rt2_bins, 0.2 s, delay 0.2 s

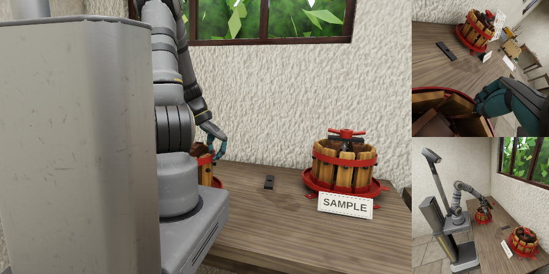R 390 21 161, -2 15 -99, 8 -99 -15, 0, tips 13 34 104, 19 43 104, 5 43 105. Base. Camera -388 -269 444, 89 37 -26, 38 -93 0

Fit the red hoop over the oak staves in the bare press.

0 128 128 127 128 128 128 253 128 128 128 128 128 128 128 128 128 128 128 128
